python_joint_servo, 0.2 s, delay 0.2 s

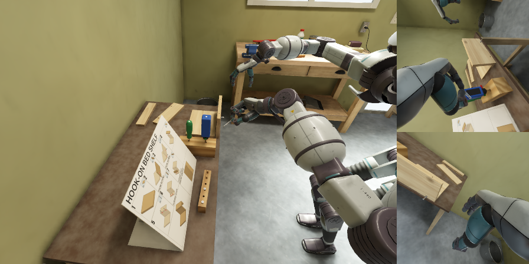R joints 114 84 -80 115 69 -61 36, 682 -470 165, 0 0 -100, 100 0 0, 90, tips 21 3 153, 30 113 155, 6 113 154. L joints 104 48 -68 125 39 -58 -14, 760 62 232, 79 17 -59, -22 97 -2, 0, tips 24 -46 132, 27 -68 136, 9 -55 81. Torso joints 370. Base. Camera 812 788 727, 10 -78 -62, -99 -13 1
right.servo_j([1.987, 1.470, -1.391, 2.006, 1.212, -1.066, 0.620])
right.gripper.move(0.090)
right.move_thumb(0.021, 0.003, 0.153)
right.move_index(0.030, 0.113, 0.155)
right.move_middle(0.006, 0.113, 0.154)
left.servo_j([1.809, 0.835, -1.191, 2.176, 0.674, -1.019, -0.241])
left.gripper.move(0.000)
left.move_thumb(0.024, -0.046, 0.132)
left.move_index(0.027, -0.068, 0.136)
left.move_middle(0.009, -0.055, 0.081)
torso.move(0.370)
base.move(0.000, 0.000, 0.000)

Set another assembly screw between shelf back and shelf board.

right.servo_j([1.986, 1.470, -1.392, 2.006, 1.212, -1.064, 0.620])
right.gripper.move(0.091)
left.servo_j([1.709, 0.760, -1.298, 2.215, 0.361, -0.923, -0.329])
left.move_thumb(0.024, -0.048, 0.132)
left.move_index(0.028, -0.064, 0.133)
left.move_middle(0.009, -0.056, 0.081)
